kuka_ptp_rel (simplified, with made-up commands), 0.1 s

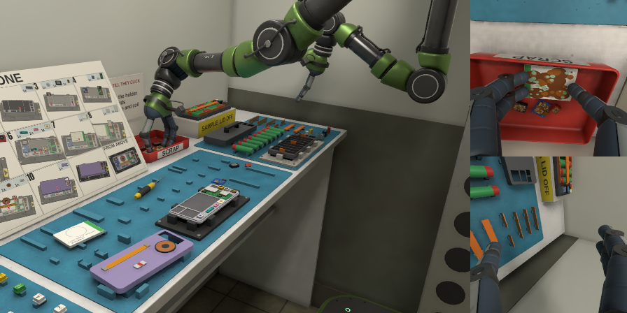R joints 0 -8 130 0 -112 0, 502 -220 177, 76 0 -64, 64 0 76, 126, tips 0 -75 146, 12 74 147, -12 74 147. L joints -5 39 42 -40 -85 -82, 681 241 22, 0 0 -100, 3 100 0, 52, tips 0 35 145, 12 -34 146, -12 -34 147. Torso joints 685. Base. Camera -71 1110 425, 47 -81 -35, -86 -52 6

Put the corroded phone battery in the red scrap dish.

L: PTP_REL {A1 -0.01, A2 -0.62, A3 2.75, A4 0.06, A5 -1.63, A6 -1.37}
L: GRIP(58.1)
L: SET_thumb({thumb_x 0.0, thumb_y 1.1, thumb_z -0.1})
L: SET_index({index_x 0.0, index_y -1.0, index_z -0.2})
L: SET_middle({middle_x 0.0, middle_y -1.0, middle_z -0.2})
